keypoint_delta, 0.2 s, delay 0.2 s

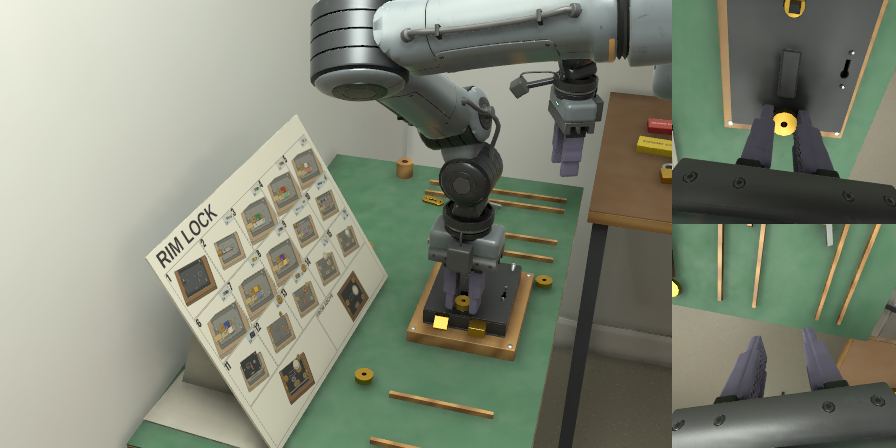R 370 694 1335, 0 100 0, -7 0 100, 40. L 170 762 1044, 1 100 3, 93 0 -38, 23. Base. Camera 826, -1 52 86, 100 2 0

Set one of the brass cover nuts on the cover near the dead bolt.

R500500500 L499501501505500475499500521 B500500500
